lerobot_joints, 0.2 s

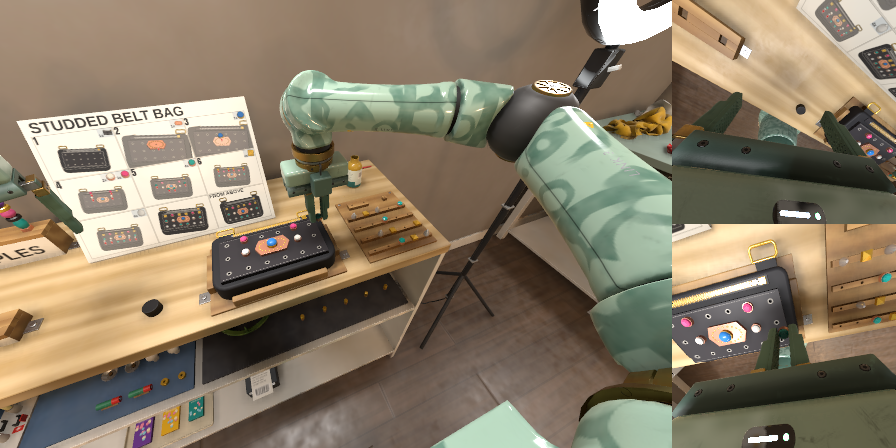R joints 110 30 -94 92 132 -109 97, 538 -131 954, 0 0 -100, -1 -100 0, 14. L joints 104 47 -73 84 143 -139 111, 563 309 1020, 0 0 -100, 35 -94 0, 110. Torso joints 244. Base. Camera 183 -30 1282, 67 -27 -70, -37 -93 0
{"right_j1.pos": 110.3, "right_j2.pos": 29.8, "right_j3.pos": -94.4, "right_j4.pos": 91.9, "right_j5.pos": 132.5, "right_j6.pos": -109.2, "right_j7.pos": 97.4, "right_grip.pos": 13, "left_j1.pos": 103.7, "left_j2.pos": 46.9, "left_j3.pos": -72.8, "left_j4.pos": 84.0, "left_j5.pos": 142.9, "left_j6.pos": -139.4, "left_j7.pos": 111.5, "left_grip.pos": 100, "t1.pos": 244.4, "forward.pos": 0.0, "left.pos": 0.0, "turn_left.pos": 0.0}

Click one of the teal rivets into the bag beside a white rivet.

{"right_j1.pos": 109.2, "right_j2.pos": 28.3, "right_j3.pos": -94.5, "right_j4.pos": 92.1, "right_j5.pos": 130.9, "right_j6.pos": -107.6, "right_j7.pos": 98.2, "right_grip.pos": 7, "left_j1.pos": 103.7, "left_j2.pos": 46.9, "left_j3.pos": -72.8, "left_j4.pos": 84.1, "left_j5.pos": 142.9, "left_j6.pos": -139.4, "left_j7.pos": 111.5, "left_grip.pos": 100, "t1.pos": 244.4, "forward.pos": 0.0, "left.pos": 0.1, "turn_left.pos": 0.0}
